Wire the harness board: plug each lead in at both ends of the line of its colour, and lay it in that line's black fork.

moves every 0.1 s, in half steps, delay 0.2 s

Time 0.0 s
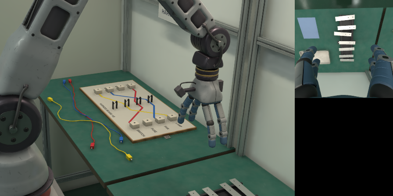C522 R542624510499600500453500588126t518426647i518574647m482574647r482426647e477501481

hold
B500502500
B500506500
B500513500
B500520500
B500526500
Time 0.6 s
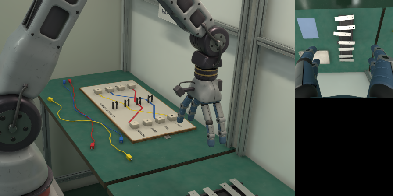C522 R541624512499600500453500588126t518426647i518574647m482574647r482426647e476501483

B500532500
B501538500
B501544500
B500549500
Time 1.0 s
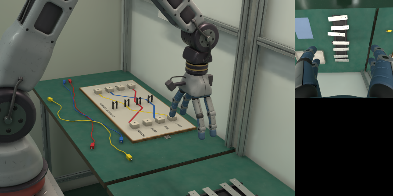C522 R534624526499600500453500588126t518426647i518574647m482574647r482426647e469501495

B500553500
B500558501
B500562501
B501565500
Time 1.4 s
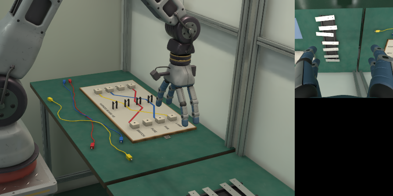C522 R524624544499600500453500588126t518426647i518574647m482574647r482426647e459501515

B501567500
B500570500
B500572500
B501573500
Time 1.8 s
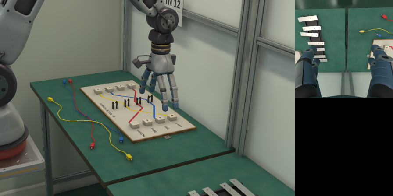C522 R508624573499600500452500588126t518426647i518574647m482574647r482426647e445501540

B501574500
B500574501
B500573501
B501571500
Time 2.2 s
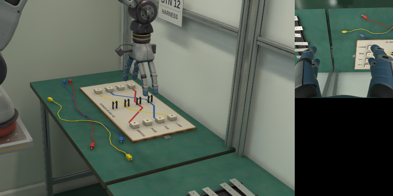C522 R493624602499600500452500588126t518426647i518574647m482574647r482426647e430501569

B501570500
B501568500
B501565500
B500561500
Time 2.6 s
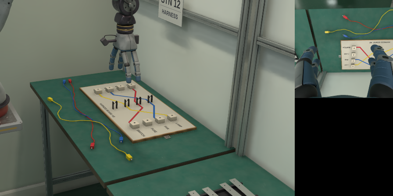C522 R479624628499600500452500588126t518426647i518574647m482574647r482426647e415501596

B500558500
B501554500
B501549500
B500543501
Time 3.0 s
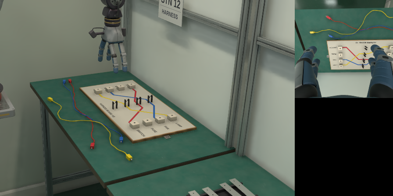C522 R467624650499600500452500588126t518426647i518574647m482574647r482426647e403501618

B500537501
B501532500
B500526500
B500520500
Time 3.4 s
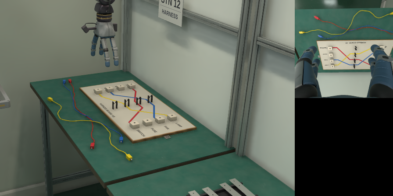C522 R461624662499600500452500588126t518426647i518574647m482574647r482426647e396501633

B501513500
B500506500
hold
hold
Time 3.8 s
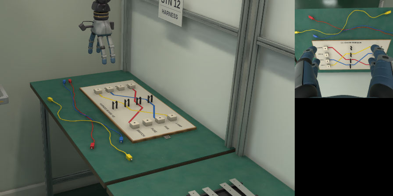C522 R457624668499600500452500588126t518426647i518574647m482574647r482426647e392501638

hold
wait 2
E491498
E467493
E433487
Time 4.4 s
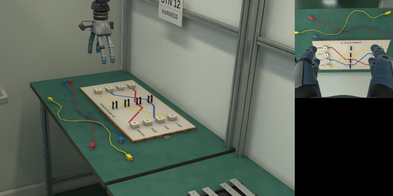C522 R458624668499600500452500588126t518426647i518574647m482574647r482426647e393501638

E400481
E377476
E369474
E376475
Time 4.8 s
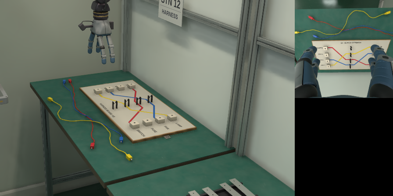C522 R458624668499600500452500588126t518426647i518574647m482574647r482426647e393501638

E398480
E432487
hold
hold
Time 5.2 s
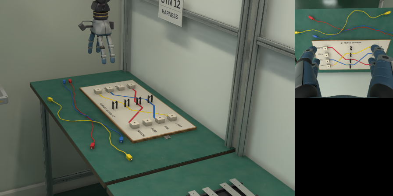C522 R458624668499600500452500588126t518426647i518574647m482574647r482426647e393501638

hold
hold
hold
hold
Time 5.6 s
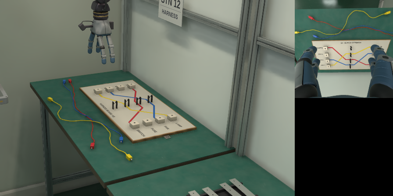C522 R458624668499600500452500588126t518426647i518574647m482574647r482426647e393501638

hold
R502506500e504506503
R506522503e507518505
R508538503e511530508
R504548503e513534508
R498550500e511534506
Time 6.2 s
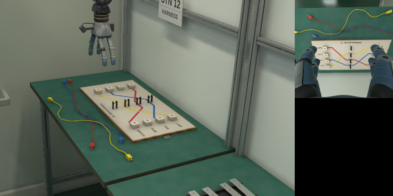C522 R459630668499600500452500588126t518426647i518574647m482574647r482426647e394505639

R496546497e507532505
R494534497e498528500
R493516495e492516497
hold
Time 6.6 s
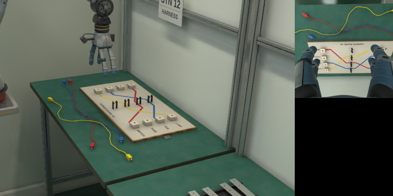C522 R458638668500600500452500588126t518426647i518574647m482574647r482426647e396511640

hold
hold
hold
R495498509500502498500t500501500i500499500m500499500r500501500
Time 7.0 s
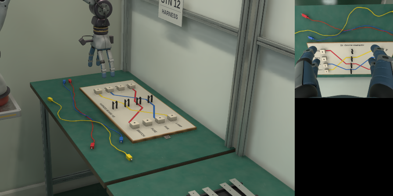C522 R458639668499600500452500588126t518426647i518574647m482574647r482426647e395512640

R487496520503506494500t500504500i500496500m500496500r500504500
R477494535504512486500t500508500i500492500m500492500r500508500
R469494548507516483500t500510500i500490500m500490500r500510500
R458494563513520482500t500510500i500490500m500490500r500510500
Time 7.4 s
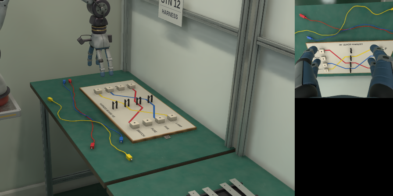C522 R454638673506600501458501591119t518432647i518567647m482567647r482433647e392511640

R451496572517522480500t500508500i500490500m500490500r500510500
R448498577521524483500t500506500i500489500m500489500r500511500
R448502579524524485500t500505500i500489500m500489500r500511500
R450506576528524490500t500506500i500489500m500489500r500511500
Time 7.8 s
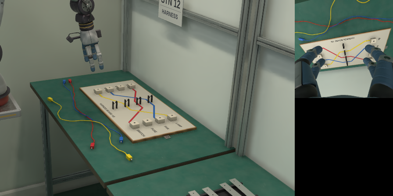C522 R445637689521597511474494596096t518443647i518555647m482555647r482445647e382508642

R450506576529522494500t500507500i500489500m500489500r500511500
R453508574531522498500t500508500i500489500m500489500r500511500
R453508572532522501500t500508500i500489500m500489500r500511500
R455510570532522505500t500508500i500489500m500489500r500511500
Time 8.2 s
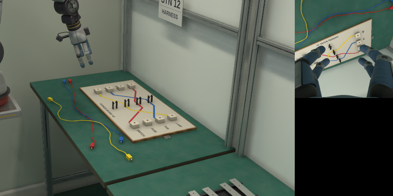C522 R436638704528593525487478597077t518450647i518543647m482543647r482457647e377508645

R456512568531522507500t500509500i500488500m500488500r500512500
R456514566531520511500t500508500i500495500m500495500r500505500
R456514564529518512500t500509500i500495500m500495500r500505500
R456516564530518517500t500510500i500497500m500497500r500503500
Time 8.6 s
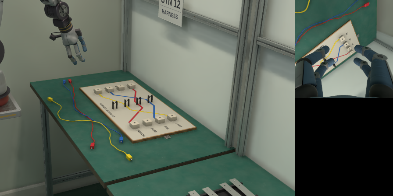C522 R426641720530586542506454589054t518462647i518531647m482531647r482469647e376509650

R459516561530518519500t500501499i500497499m500497499r500503499
R463518557527516520500t500507498i500487497m500487497r500513497
R465518556525516522500t500502500i500499500m500499500r500501500
R468520554525516524500t500504500
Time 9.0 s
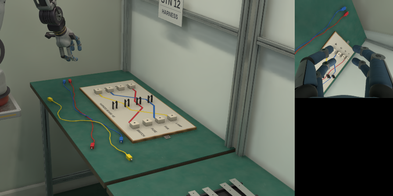C522 R418644734525579556525439575039t518469646i518524646m482524646r482476646e378512659

R470520550524516526500t500502501i500505501m500505501r500495501
R473524549522516526500
R471524546523516526500
R473526545520516527500
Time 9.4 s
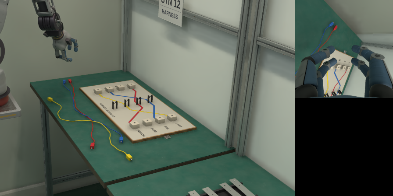C522 R412648744520574565543434562040t518472647i518527647m482527647r482473647e380517668

R477526543520514529500
R478528541518514531500
R478530537518514531500
R481532536516514531500
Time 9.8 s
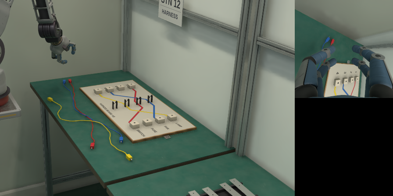C522 R407654754513567573563438546039t518472647i518528647m482528647r482472647e383524678

R483534534516514531500
R485534532513512532500
R486536528513512532500
R488538525513514532500
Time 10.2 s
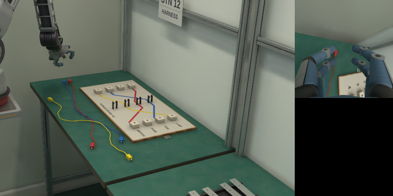C522 R402661762505560580582452531039t518472647i518528647m482528647r482472647e387532688

R491538523511514532500
R493536517511512534500
R496532514511512534500
R498532512511512532500
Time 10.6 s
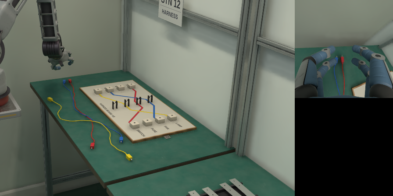C522 R400668767500554584593469520039t518472647i518528647m482528647r482472647e391542696

R499530510509512532500
R499528508508512529500
R499524506508510525500
R499518506506506517500
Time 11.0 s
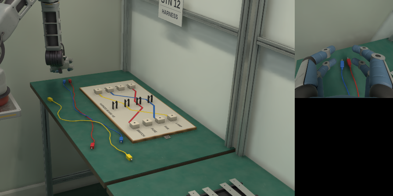C522 R400675769496547588599493508039t518472647i518528647m482528647r482472647e395552702

R499512504502504510500
R498504502501502506500
hold
R500500498
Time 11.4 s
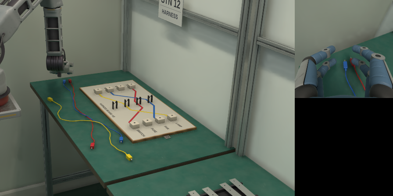C522 R399677770495544590600500505039t518472647i518528647m482528647r482472647e397556704

hold
hold
hold
R499502508494498499500t500504500i500497500m500497500r500503500
R498506516486498498500t500505500i500495500m500495500r500505500
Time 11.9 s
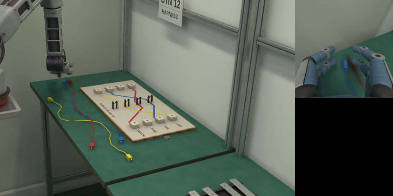C522 R399677770495544590600500505039t518472647i518528647m482528647r482472647e397556704

R498510524476496498500t500505500
R497514532468496497500t500504500i500495500m500495500r500505500
R497516536464496497500t500506498i500492498m500492498r500508498
R495516536462496496500t500501500i500499500m500499500r500501500
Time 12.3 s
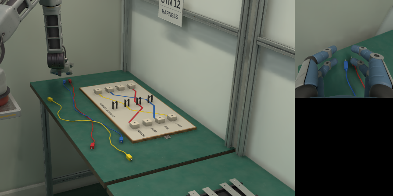C522 R399680774493558581600500508029t518478647i518523647m482523647r482477647e393552703

R495514534462496496500t500503499i500496499m500496499r500504499
R493514531464496497500t500499501i500502501m500502501r500498501
R498514528468496497500
R501514522474498498500
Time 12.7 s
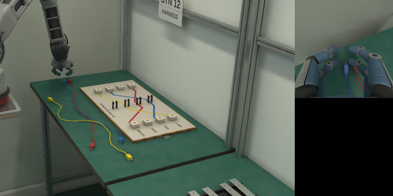C522 R398684781493578563599501511022t518481646i518519646m482519646r482481646e387550704

R502514514482500497500
R501516510488500496500
R501520504
R501524496498500500500
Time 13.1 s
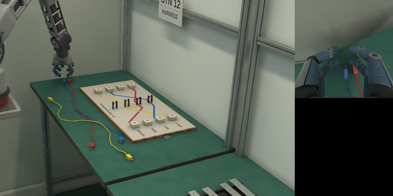C522 R399687785494586551599500512025t518480647i518521647m482521647r482479647e385553707

R502520484
R503510478
R504502472
R505504468
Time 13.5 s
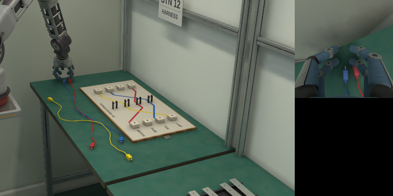C522 R399690783495586550599500512025t518480647i518521647m482519646r482479647e386554708

R503502468
R500502470
R491502476
R482502483
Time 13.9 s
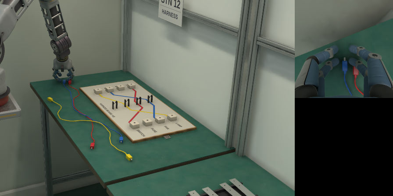C522 R400691777495586550599499512025t518480647i518521647m482520646r482479647e387552706

R473500490
R471498494
R474492496502500500500
R484482498506500503500
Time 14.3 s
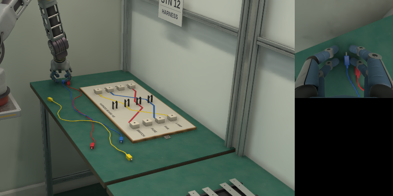C522 R396690774495587550599499512025t518480647i518521647m482523647r482479647e384551706

R493478495514500504500m500499500
R497478493521500505500
R503482492532500505500
R507488493536500503500
